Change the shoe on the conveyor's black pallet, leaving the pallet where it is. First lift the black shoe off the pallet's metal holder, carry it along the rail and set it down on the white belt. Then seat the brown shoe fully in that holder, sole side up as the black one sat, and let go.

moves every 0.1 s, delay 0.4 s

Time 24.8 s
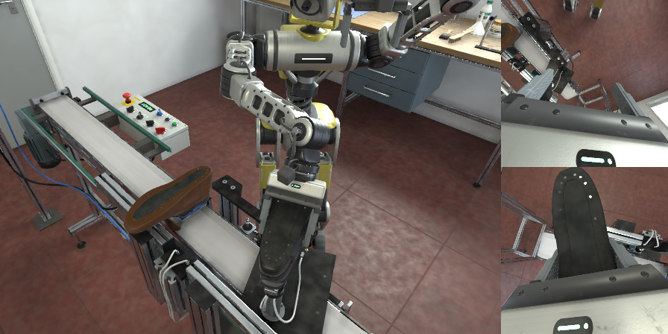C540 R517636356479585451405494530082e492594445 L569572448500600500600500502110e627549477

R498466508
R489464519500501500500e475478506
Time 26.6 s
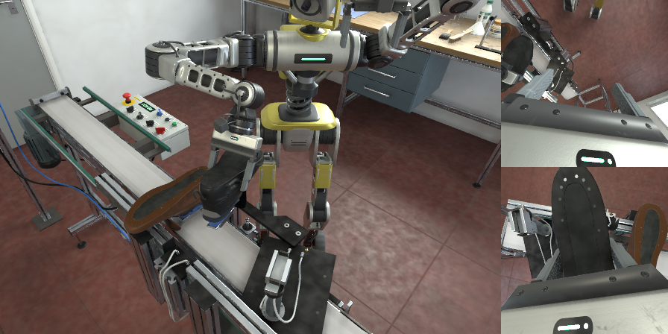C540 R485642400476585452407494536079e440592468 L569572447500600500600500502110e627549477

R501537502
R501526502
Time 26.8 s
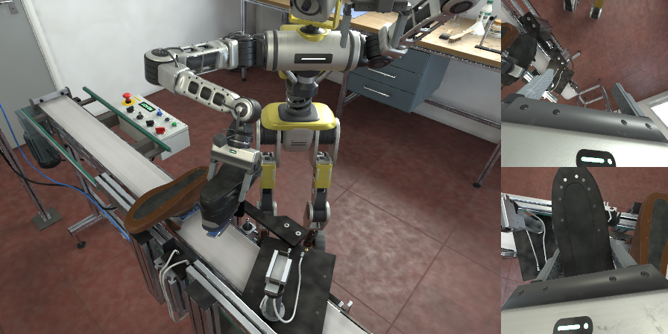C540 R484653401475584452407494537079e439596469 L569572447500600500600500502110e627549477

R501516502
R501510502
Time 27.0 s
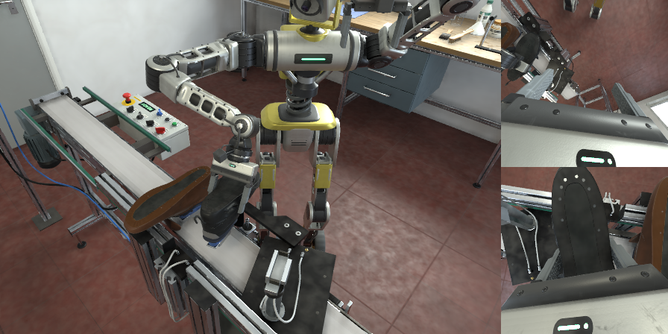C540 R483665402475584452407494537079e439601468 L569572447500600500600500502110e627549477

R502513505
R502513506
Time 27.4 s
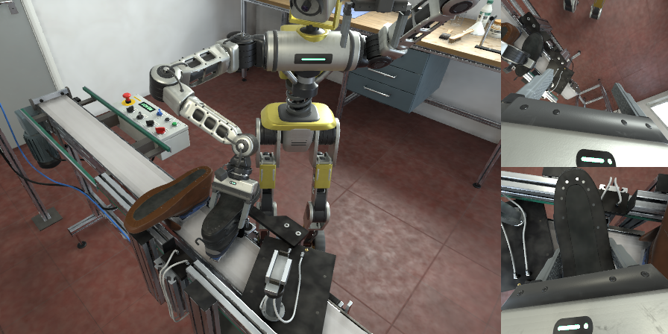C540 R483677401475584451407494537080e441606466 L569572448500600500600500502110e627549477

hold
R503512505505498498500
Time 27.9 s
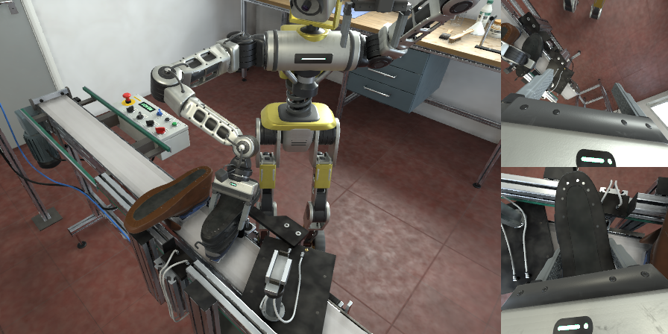C540 R483677400474583450407493537079e442606466 L569572448500600500600500502110e627549477

R503506497506492498500
R502503498505493498500
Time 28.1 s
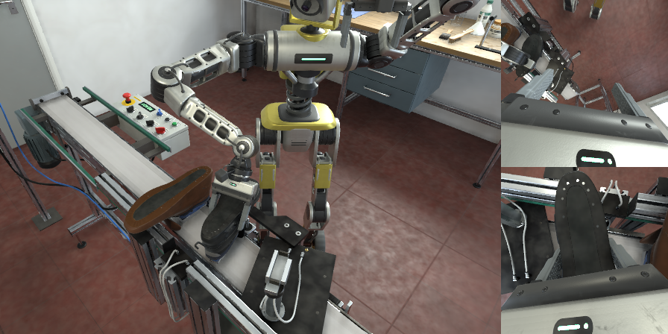C540 R483677400475583451407493536079e442606465 L569572448500600500600500502110e627549477

R502501499504495499500
R501499500503497500500
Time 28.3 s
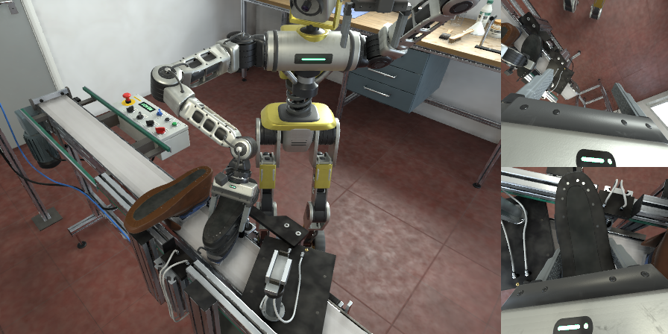C540 R484678398478585453405493531079e442606465 L569572448500600500600500502110e627549477

R501499500502498500500
hold
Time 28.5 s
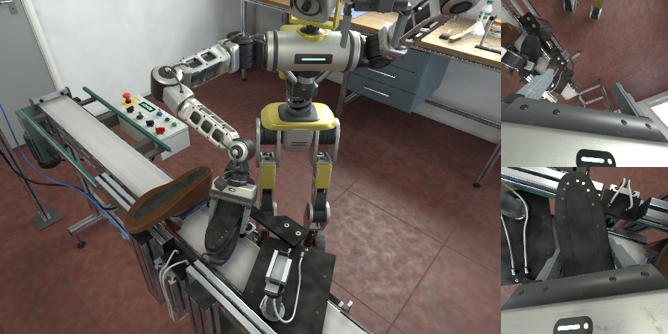C540 R484679397482588455403493525079e442606465 L569572447500600500600500502110e627549477

hold
hold
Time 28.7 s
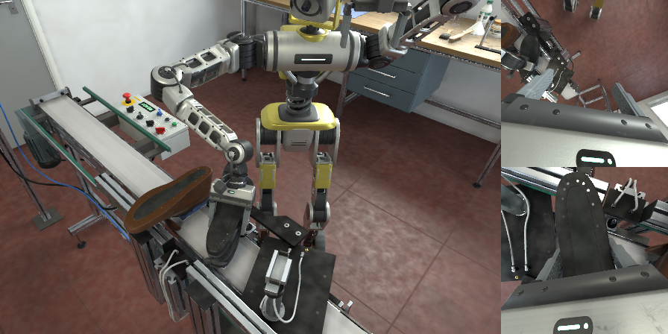C540 R484679396485589457402494521079e442606465 L569572447500600500600500502110e627549477

R501496501500500500500
hold
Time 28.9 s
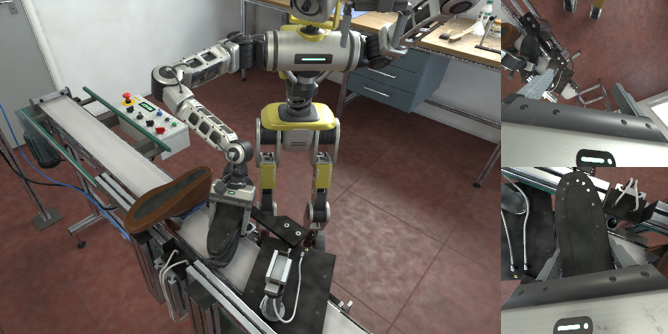C540 R485679396485589458402493520079e442606465 L569572448500600500600500502110e627549477

hold
hold
R501495501
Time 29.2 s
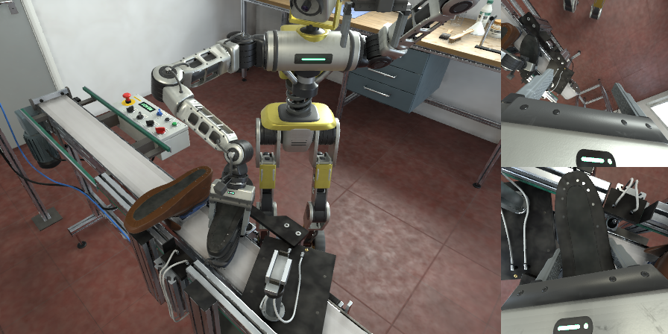C540 R485679396485589458402493520079e442606465 L569572448500600500600500502110e627549477

hold
hold
hold
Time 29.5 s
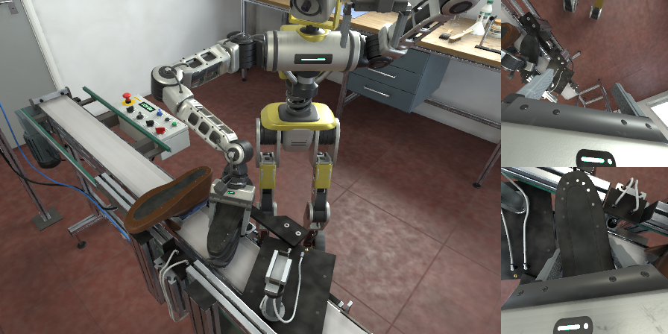C540 R485679396485589458402493520079e442606465 L569572447500600500600500502110e627549477

R501495501500500500531
R500499501
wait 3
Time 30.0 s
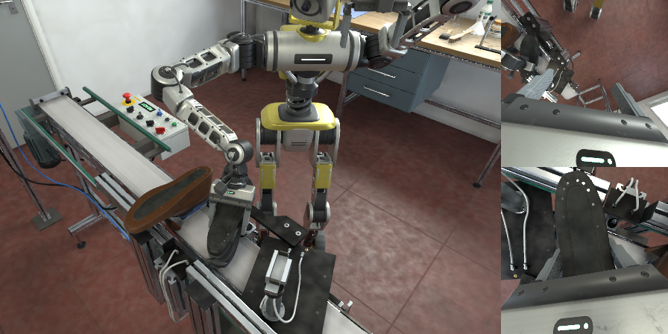C540 R485679396485589458402493520079e442606465 L569572447500600500600500502110e627549477

R501498502
R502490503
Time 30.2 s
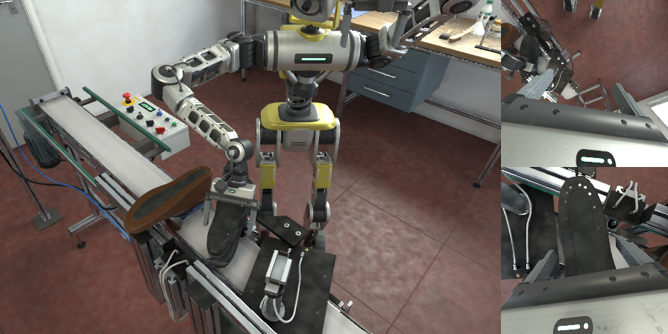C540 R485678396485589457402493520110e442605465 L570572448500600500600500502110e627549477

R503477504
R504464507
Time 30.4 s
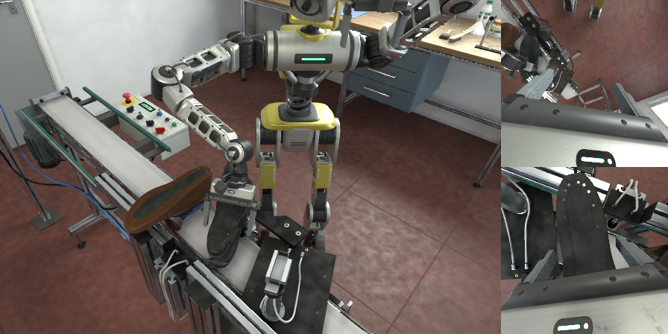C540 R485679396485589458402493520110e442605465 L569572448500600500600500502110e627549477

R502455511502501499500
R497452515505503498500
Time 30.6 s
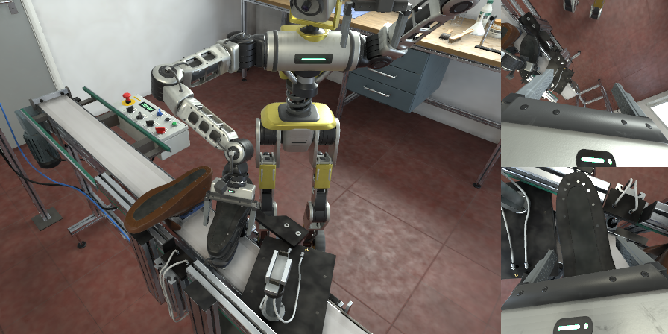C540 R485678397485589458402493520110e442605465 L569572448500600500600500502110e627549477

R485462520511508496500
R470478526519514493500
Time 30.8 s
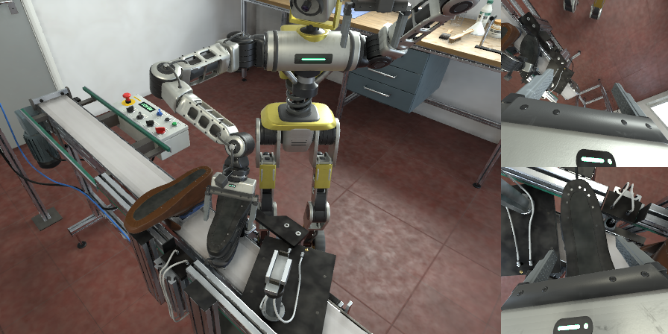C540 R485672397485589458402493520110e441604466 L569572448500600500600500502110e627549477

R459493529524518490500
R455501530525519488500e487501517
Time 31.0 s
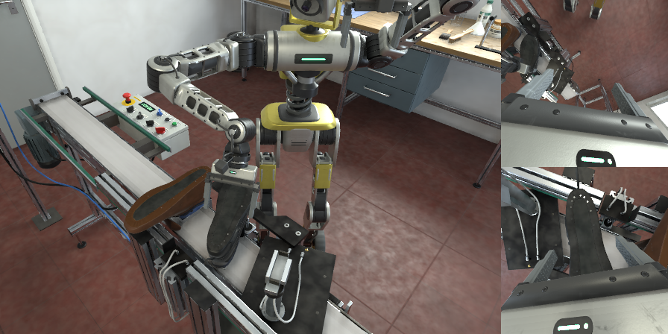C540 R486662400485590460402493521110e440600467 L569572448500600500600500502110e627549477

R455507530525519486500e487504518
R456509530523519484500e488507517
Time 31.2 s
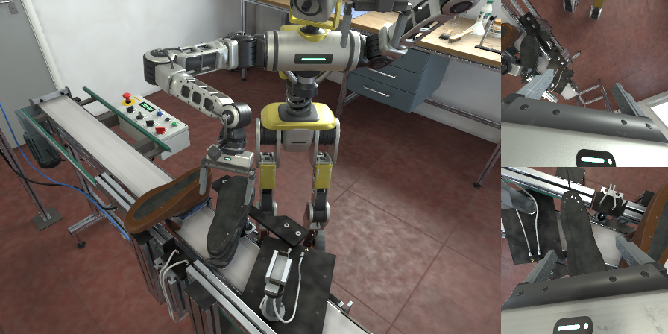C540 R482655405486594469404495527110e438597470 L570572448500600500600500502110e627549477

R459511527520518484500
R463512524518515485500
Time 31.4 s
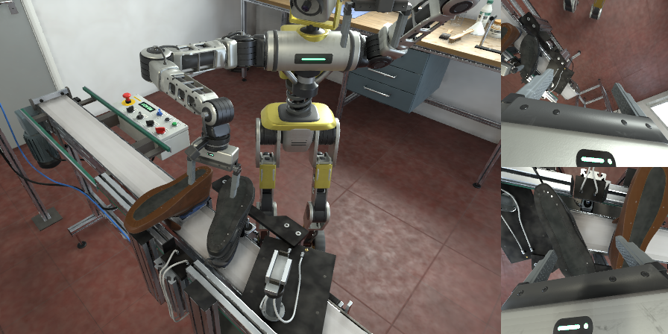C540 R473654411491599488408496539110e435596474 L569572448500600500600500502110e627549477

R471511519514512488500
R479508514509508492500
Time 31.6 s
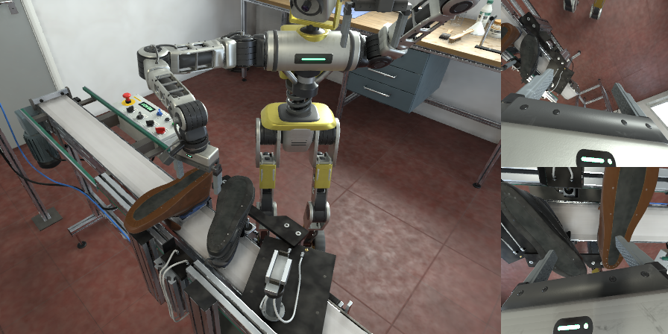C540 R463655417501600507414498551110e432597478 L569572448500600500600500502110e627549477

R488505508505504496500
R496502503502502498500
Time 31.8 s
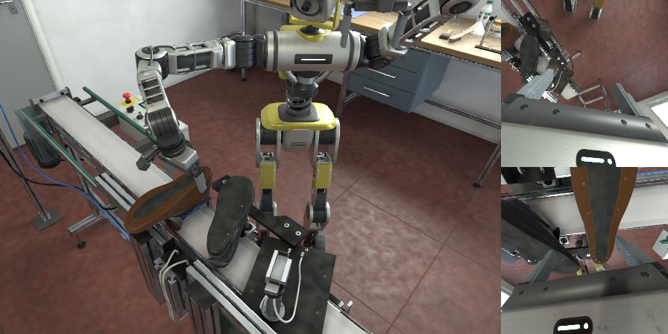C540 R454658423515597520421500561110e429599481 L569572448500600500600500502110e627549477

hold
hold
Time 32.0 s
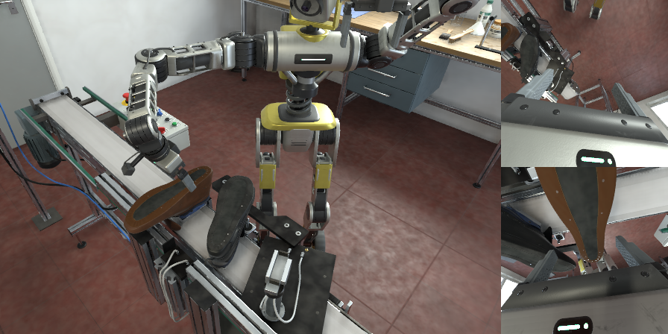C540 R449660426525593527426500567110e428601483 L569572448500600500600500502110e627549477

hold
R501507500
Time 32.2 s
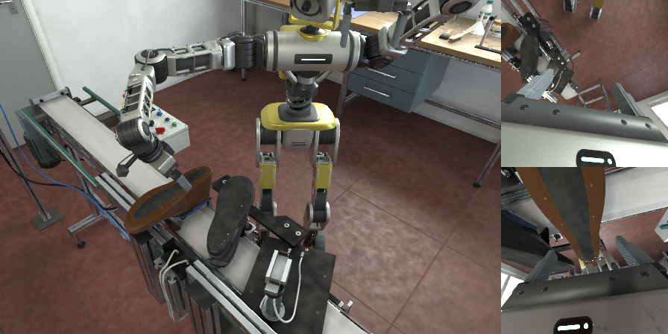C540 R447661428528592529428500569110e428602484 L569572448500600500600500502110e627549477

R503515501
R505524503
R506530504
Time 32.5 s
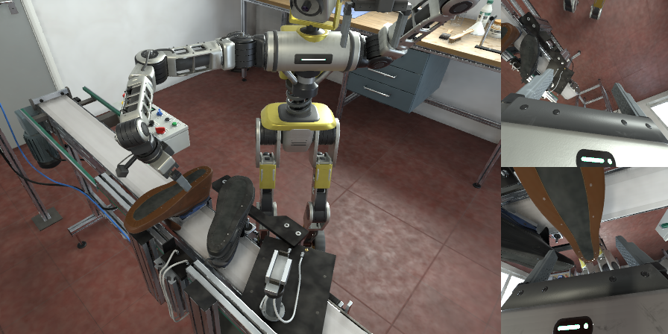C540 R447661428528592529428500569110e428602483 L569572448500600500600500502110e627549477

R505534505
R505533505e501506498
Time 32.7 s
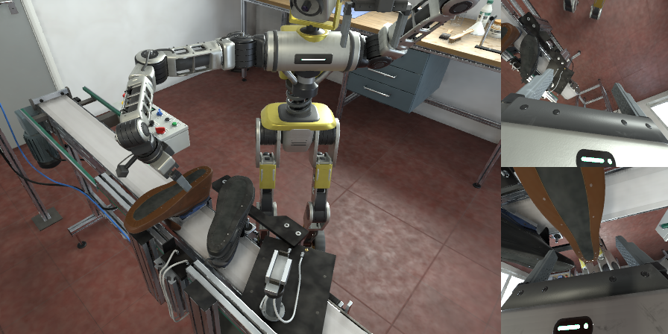C540 R447662428528592529428500569110e428602483 L569572448500600500600500502110e627549477

R504526504
R503517502
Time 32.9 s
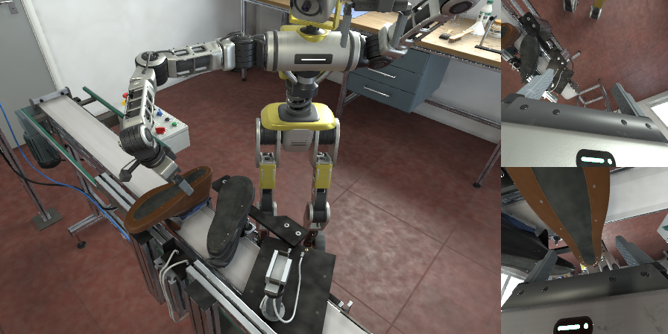C540 R448666428528592529428500569110e428604483 L569572448500600500600500502110e627549477

R501509501
hold
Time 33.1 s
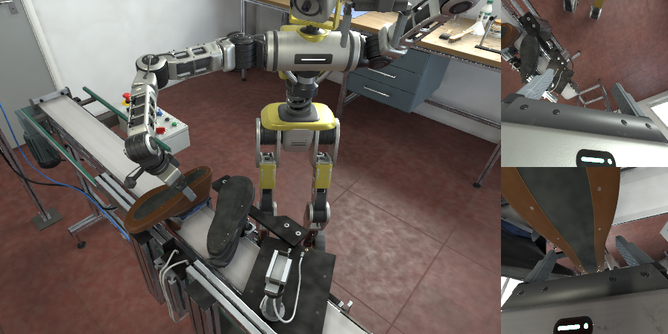C540 R449674429528592529428500569110e428606483 L569572448500600500600500502110e627549477

hold
hold
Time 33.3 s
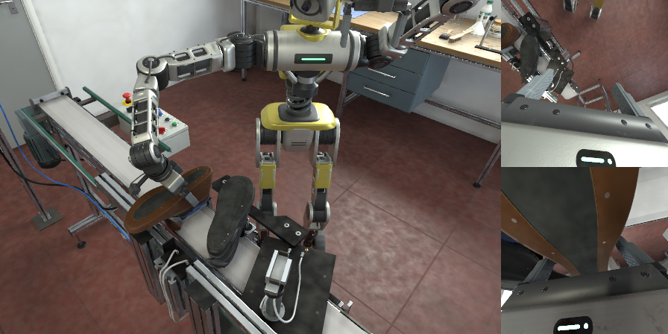C540 R450680430528592529428500569110e428607483 L569572448500600500600500502110e627549477

R500499500500500500460
R500500500500500500460
